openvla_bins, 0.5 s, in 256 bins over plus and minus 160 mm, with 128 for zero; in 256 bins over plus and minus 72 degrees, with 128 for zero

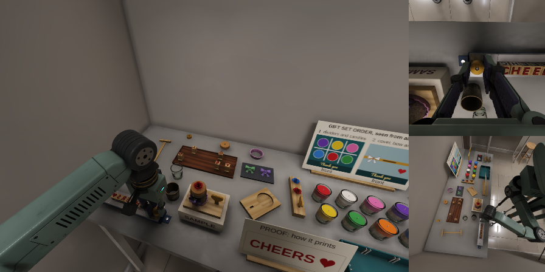R -146 221 510, 0 79 62, -95 -19 24, 23. Base. Camera 540, 0 -78 -62

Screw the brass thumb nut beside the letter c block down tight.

128 128 128 129 129 128 81 128 128 128
